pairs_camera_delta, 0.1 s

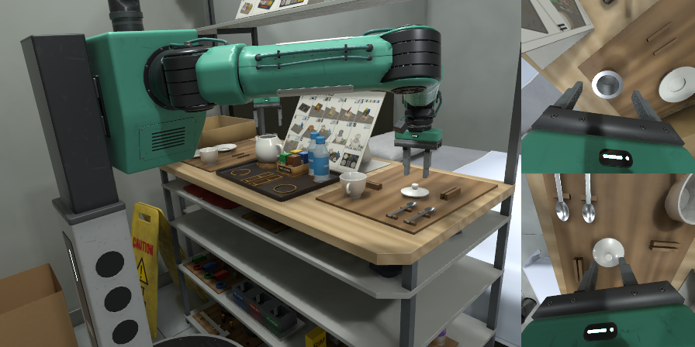R 430 -5 1046, 8 95 31, -77 -14 62, 40. L 35 -222 1682, 8 95 30, -99 3 16, 94. Base. Camera 427, -8 -95 -30

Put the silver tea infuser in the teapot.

R: position x=+0 y=+0 z=+0 rotation rx=-0.1 ry=+0.0 rz=+0.0 | L: position x=+1 y=+6 z=+9 rotation rx=+0.4 ry=+1.2 rz=+0.1 | base forward=+0 left=+0 turn_left=+0.0
